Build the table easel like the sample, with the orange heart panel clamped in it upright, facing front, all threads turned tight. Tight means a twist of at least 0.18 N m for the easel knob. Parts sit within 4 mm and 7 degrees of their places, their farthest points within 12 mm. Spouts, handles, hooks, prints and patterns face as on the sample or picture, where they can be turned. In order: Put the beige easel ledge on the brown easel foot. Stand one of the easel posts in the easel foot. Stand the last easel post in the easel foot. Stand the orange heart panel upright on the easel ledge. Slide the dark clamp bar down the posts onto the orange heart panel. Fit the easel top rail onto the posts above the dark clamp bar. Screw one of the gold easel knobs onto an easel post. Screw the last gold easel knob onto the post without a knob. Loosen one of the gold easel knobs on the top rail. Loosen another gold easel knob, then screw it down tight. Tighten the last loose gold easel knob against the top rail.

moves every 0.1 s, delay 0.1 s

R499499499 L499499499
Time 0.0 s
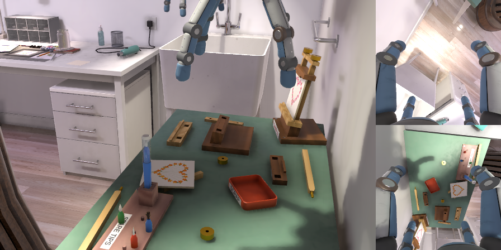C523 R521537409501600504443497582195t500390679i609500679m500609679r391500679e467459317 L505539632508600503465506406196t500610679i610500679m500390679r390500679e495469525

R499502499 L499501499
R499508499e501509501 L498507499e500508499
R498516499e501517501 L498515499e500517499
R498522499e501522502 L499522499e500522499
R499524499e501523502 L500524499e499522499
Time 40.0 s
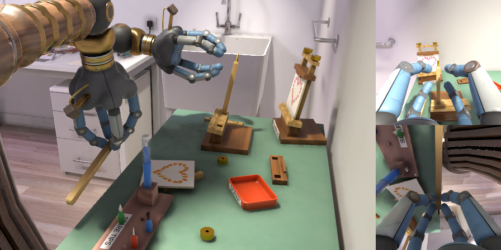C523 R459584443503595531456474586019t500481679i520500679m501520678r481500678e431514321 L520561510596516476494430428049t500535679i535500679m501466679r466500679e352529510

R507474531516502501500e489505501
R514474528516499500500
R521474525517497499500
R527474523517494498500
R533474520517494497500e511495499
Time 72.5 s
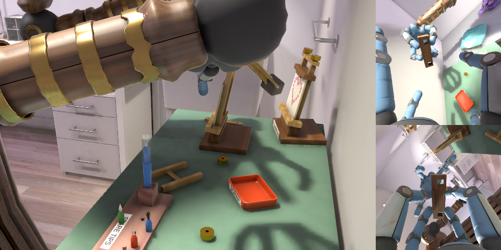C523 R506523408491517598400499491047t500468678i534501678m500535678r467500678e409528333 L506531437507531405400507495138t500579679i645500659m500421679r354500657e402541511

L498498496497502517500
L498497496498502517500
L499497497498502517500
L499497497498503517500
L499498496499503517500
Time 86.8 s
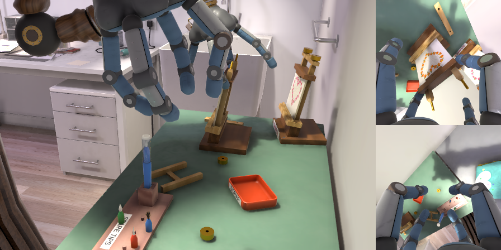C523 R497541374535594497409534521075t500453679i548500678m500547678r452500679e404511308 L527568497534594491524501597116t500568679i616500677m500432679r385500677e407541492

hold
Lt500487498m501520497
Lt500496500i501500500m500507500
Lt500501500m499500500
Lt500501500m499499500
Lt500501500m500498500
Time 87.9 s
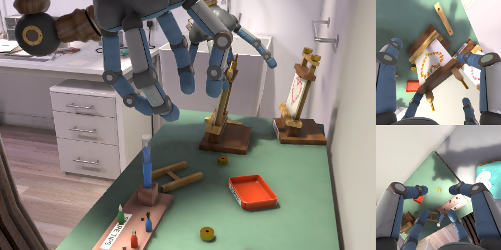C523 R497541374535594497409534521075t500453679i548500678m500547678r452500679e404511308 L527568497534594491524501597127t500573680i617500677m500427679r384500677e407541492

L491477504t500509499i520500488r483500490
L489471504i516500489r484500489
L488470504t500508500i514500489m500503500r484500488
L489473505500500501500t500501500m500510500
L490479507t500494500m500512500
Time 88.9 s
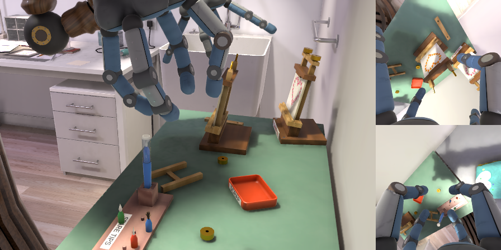C523 R497541374535594497409534521075t500453679i548500678m500547678r452500679e404511308 L520554503531595493526499597114t500571679i646500658m500438679r354500658e410541498

L500520515502501503500t500488500m500512500
L500520516502502503500t500488500m500512500
L500520516502502503500t500487500m500512500
L500520515502501503500t500487500m500513500
L500520515502501504500t500487500m500513500
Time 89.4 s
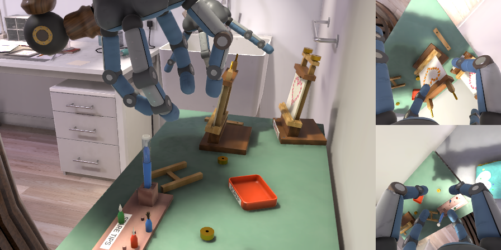C523 R497541374535594497409534521075t500453679i548500678m500547678r452500679e404511308 L520567512524597496530497595076t500552679i646500658m500457679r354500658e410542499

L500520515502502504500t500487500m500513500
L500520516502502505500t500487500m500513500
L500520516502502505500t500487499m500506499
L501520515502502505500t500487499m500505499
L501520515501502505500t500497499m500506498r501500500
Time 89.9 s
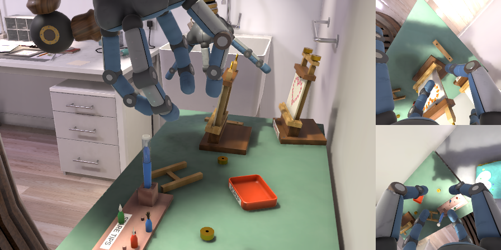C523 R497541374535594497409534521075t500453679i548500678m500547678r452500679e404511308 L521577520516599498533496594041t500533679i646500658m500473679r354500658e412542503

L500520515501502506500t500496497i496500503m500513495r503500503
L500519515501502506500t500497500i500500499m501500500r499500499
L500520514500502506500t500496499i499500500m500503498r501500501
L500522513500502505500t500492497i495500504m500508495r504500503
L500524511501502504500t500499501i502500499m500496502r498500498e506498514
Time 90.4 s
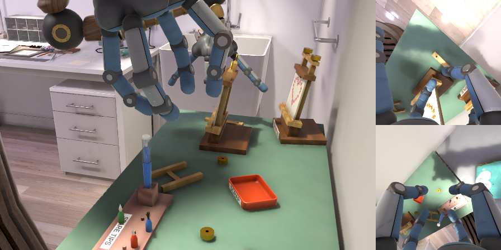C523 R497541375535594497409534521075t500453679i548500678m500547678r452500679e404511308 L521590528503600499537499593024t500524677i644500659m500481676r358500661e418541513

L500526506t500500501i502500499m500499501r496500496
L499527504t500496499i497500503m500506498r498500498
L499521501t500501500i501500499m500498501r495500495
L499513500t500502502i502500498m500493503r492500493
L499505500m500491504
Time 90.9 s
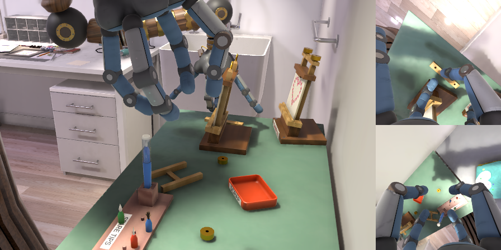C523 R497541375535594497409534521075t500453679i548500678m500547678r452500679e404511308 L521603531500600500539500592015t500520676i642500661m500485675r362500664e418541514

L499501500r495500496
Lr498500498
hold
hold
hold
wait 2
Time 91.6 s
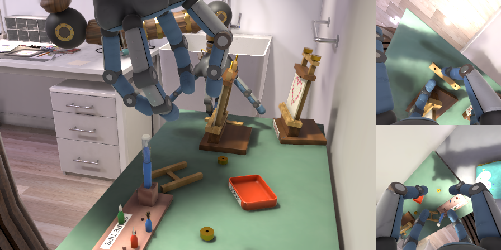C523 R497541375535594497409534521075t500453679i548500678m500547678r452500679e404511308 L521604531501600500539500592028t500524679i646500658m500477679r354500657e418541513

hold
L499501500
L499503500
L500507500
L500509501
L500510501499500501500
L500510501
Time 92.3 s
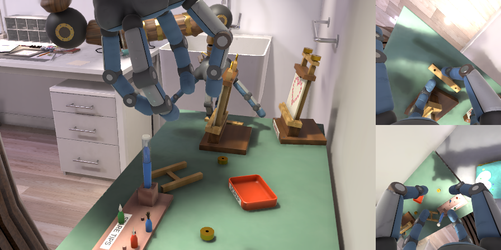C523 R497541375535594497409534521075t500453679i548500678m500547678r452500679e404511308 L521607531500600500539500592028t500524679i646500658m500477679r354500657e418541513

L499507501
L499504501t500497500m500502500
Lt500494500m500504500
L499502500m500505500
Lt500495500m500505500
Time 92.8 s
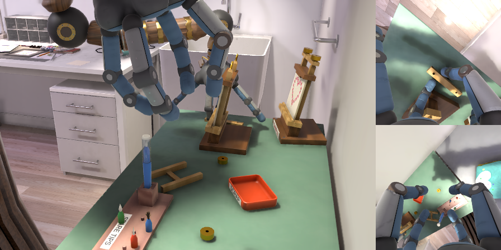C523 R497541375535594497409534521075t500453679i548500678m500547678r452500679e404511308 L522611531500600500538500592024t500521679i646500658m500478679r354500657e419540514

Lt500495500m500505500
Lt500495500m500505500
Lt500498499m500503498r501500501
Lt500496496i496500503m500507495r504500504
Lt500493495i492500506m500512493r507500506
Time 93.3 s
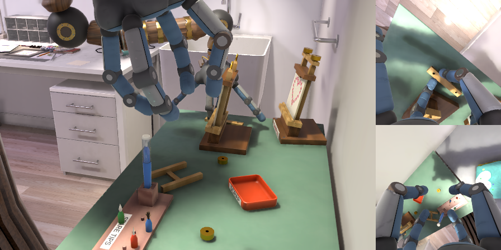C523 R497541375535594497409534521075t500453679i548500678m500547678r452500679e404511308 L522610531500600500538500592015t500516680i646500658m500482680r354500657e419540514

Lt500492495i492500506r507500506
Lt500493496i492500506r508500506
L498500499i492500506r508500506
L498497499i492500505r508500506
L499491500500499500500i492500505r508500505
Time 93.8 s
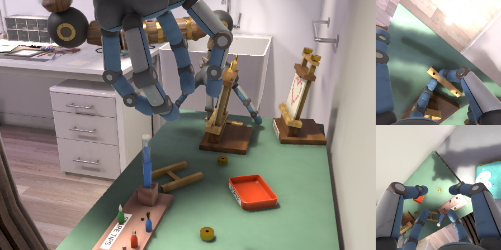C523 R497541375535594497409534521075t500453679i548500678m500547678r452500679e404511308 L522611531500600500539500592013t500516678i635500666m500483678r364500666e419540514

L499483501i492500505r508500505
L499478501i493500504r507500504
L499481500i493500504r507500504
L499487501i493500504r506500503
L499494501
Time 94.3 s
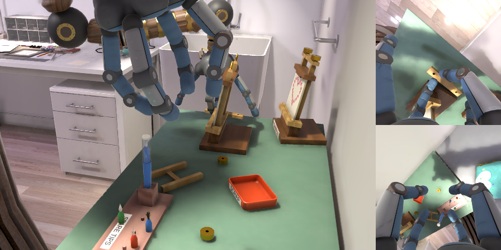C523 R497541375535594497409534521075t500453679i548500678m500547678r452500679e404511308 L522603531500600500538500593013t500516678i623500673m500483678r375500673e419540514

Li494500503r504500502
Lr504500502
hold
R499500501t500502500i499500500m500498500r503500500 L499498500500501500500
R500505502500498501500t500508500i493500500m500493500r508500500 L501493500500503499500
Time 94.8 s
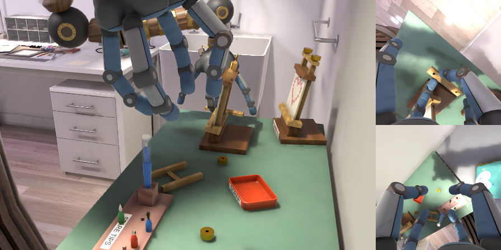C523 R497541375535594497409534521075t500453679i548500678m500547678r452500679e404511308 L522601531500600500538500593013t500516678i616500677m500483678r382500676e419540515

R502512505499496502500t500511500i489500500m500489500r512500500 L504487499500505497500
R505523509497492503500t500511500i489500500m500489500r512500500e510499501 L507476497501509495500
R508533512497488504500t500511500i489500500m500489500r512500500e514499501 L511466495501512494500
R509539514497486505500t500504500i489500500m500490500r505500500e517498501 L513461494502515493500
R509541515497485505500t500504500i496500500m500495500r505500500e521498502 L514459494503516492500
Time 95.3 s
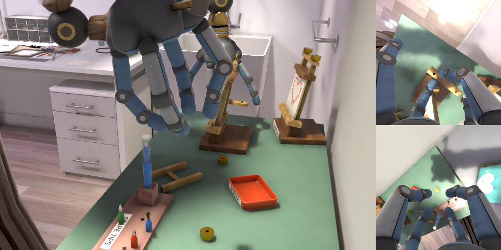C523 R500551378530595498405530509049t500466679i536500678m500535679r466500679e408510308 L525591529506600501550496587013t500516678i616500677m500483678r383500677e419540515

R510540515497485506500t500504500i496500500m500496500r504500500e524498504 L513458494503516492500
R510539515498485507500t500503499i498500499m500497499r504500498e526499507 L513459494503516492500
R509538515498486508500t500505498i492500497m500492497r509500496e527500509 L513461494503515493500e510496517
R509537514498487508500t500499500i500500501m500499500r501500500e529500511 L511463493503515495500e513495521
R509536514499487509500t500502499i497500499m500497499r503500499e530500513 L509466493504515496500e515494522
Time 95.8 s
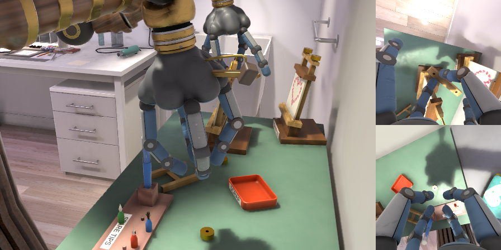C523 R505574386517599499403517481035t500473678i528500678m500527678r474500677e421510311 L534569526521598503572482567013t500516678i616500677m500483678r383500677e422539520

R509535513500487509500t500504499i495500498m500495498r505500498e529500514 L508469492504515498500e517493522
R507534511500489508500t500499501i500500501m500501501r499500501e524502515 L506472491503515500500e520491523
R505533508500491506500t500501500i497500499m500498499r502500500 L505474490503515501500
R503531505501495503500t500497501i504500502m500505502r495500502 L504478490503514503500
R500528502t500499501r496500502 L503480489503514504500e526486525
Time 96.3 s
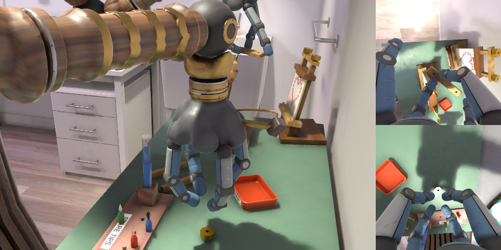C523 R509594393501600500409500459031t500474678i525500678m500524677r476500677e436510319 L539552521525597504587476542013t500516678i616500677m500483678r383500677e431535531

R499519500500500499500 L501484489502512504500e525479539
R499509500r498500501 L498489491501510505500e523473549
R499505500 L497493494501509506500e524471545
R499503500 L497494491501511508500e528467541
R499501500 L496493487500513510500e533463537
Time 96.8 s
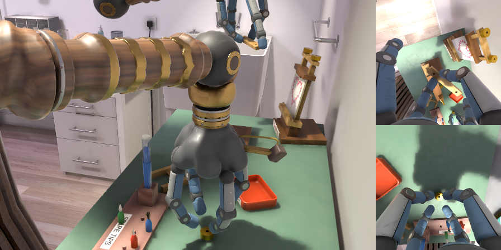C523 R510604393500600500409500458035t500473679i528500679m500528678r472500679e436512322 L539544515515599504597484518013t500516678i616500677m500483678r383500677e447520556

L496493486500513511500e534463529
L495493485499514512500e534465520
L495492485498514512500e532468514
L495493485498514512500e530470508
L495495486497513511500e527472506
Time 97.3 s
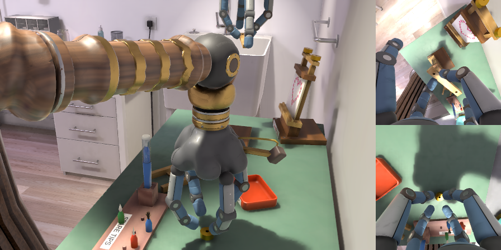C523 R510604393500600500409500458035t500473679i528500679m500528678r472500679e436512322 L536541507495600503600505492013t500516678i616500677m500483678r383500677e464502567

L495498488497512510500e523474505
L495507492498508507500e516480506
L495515496498504504500e507486507
L495516499e502491507
L496512500e501494505
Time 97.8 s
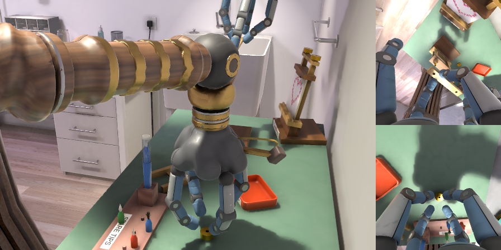C523 R510604393500600500409500458035t500473679i528500679m500528678r472500679e436512322 L534545502482598502595518476013t500516678i616500677m500483678r383500677e470492571

L498507500e501497502
hold
hold
hold
L498499500
hold
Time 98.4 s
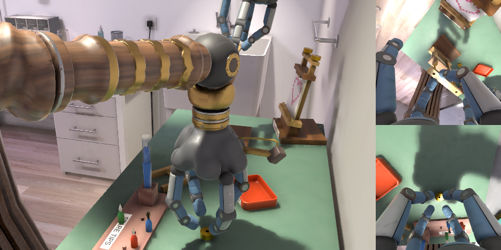C523 R510604393500600500409500458035t500473679i528500679m500528678r472500679e436512322 L534547503482598501595518476013t500516678i616500677m500483678r383500677e470491572

R499499499
hold
hold
hold
L499500499e505495500
L499502499e507491501
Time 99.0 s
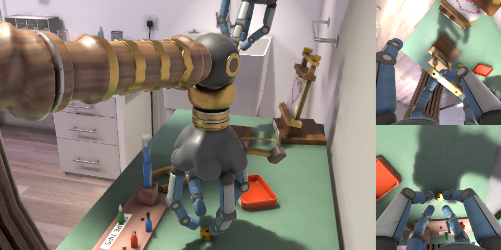C523 R510604393500600500409500458035t500473679i528500679m500528678r472500679e436512322 L533548502482598501595518476013t500516678i616500677m500483678r383500677e470491572

L500504500501500501500e507490501
L500505501e507490501
L499507500e507491501
L498507500e506492502
L498507500500500500500e505493501
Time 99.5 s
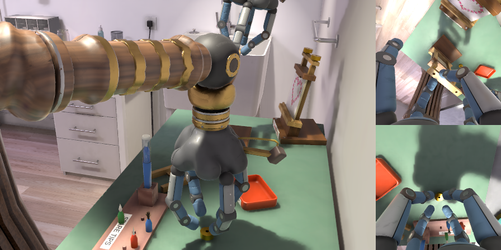C523 R510604393500600500409500458035t500473679i528500679m500528678r472500679e436512322 L534551503481598502595519476013t500516678i616500677m500483678r383500677e472486574

L498507500e504493501
L497507500e504493501
L497507500e504493502
L497506500e504492502
L498503500e504493501
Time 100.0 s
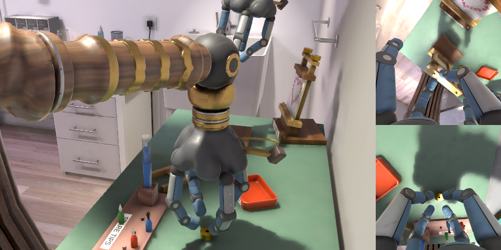C523 R510604393500600500409500458035t500473679i528500679m500528678r472500679e436512322 L533556503481598502595519476013t500516678i616500677m500483678r383500677e473482576

L499501500e504495500
hold
hold
hold
R499502499 Lt500497499m500506497r501500500
R499506498 Lt500501500m500501500r500499500
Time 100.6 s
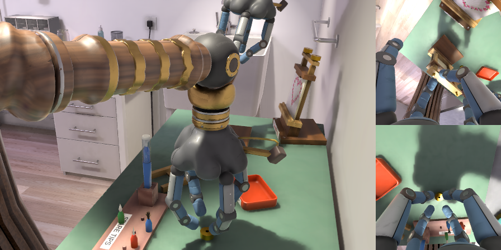C523 R510604393500600500409500458035t500473679i528500679m500528678r472500679e436512322 L533556503481598502595519476013t500516678i616500677m500483678r383500677e474481576

R499510498500499500500 Lm500499500r499500500
R499512499 Lt500501500m500498500r499500500
R499511499 Lt500502500m500498500
R499507500t500503500i498500500m500498500r503500500 L499498500t500503500m500497500
R499503500t500505500i496500500m500496500r505500500 L499492500t500509500i513500494m500490500r489500494
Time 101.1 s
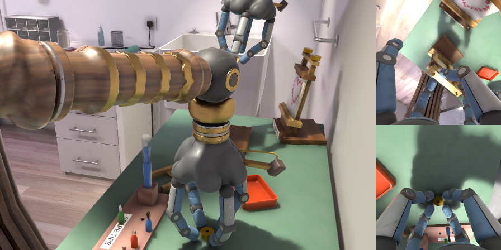C523 R510610392500600500409500458035t500473679i528500679m500528678r472500679e436513323 L533556503481598502595519476018t500519678i616500677m500481679r382500677e474481576

R499501500t500505500r505500500 L501486499t500509500i520500489r481500488
Rt500505500i495500500m500496500r506500500 L502481499i520500488r480500487
Rt500505500i495500500m500496500r506500500 L502480499i515500489r485500489
Rt500505500i495500500m500496500r506500500 L501484499i512500491r489500491
Rt500500499i498500500m500498500r501500499 L500490499i508500493r493500494
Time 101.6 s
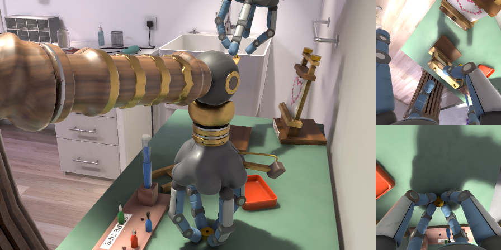C523 R510610392500600500409500457023t500480679i522500679m500523679r480500680e436513323 L534547503481598502595519476037t500528678i641500662m500471679r359500662e476477577

Rt500503498i495500498m500496498r506500497 L500495499i505500496r495500496
Rt500506496i491500495m500491495r510499494
Rt500509496i488500493m500488494r513499493 Li504500496
Rt500508496m499489494 Li502500498
Ri489501494
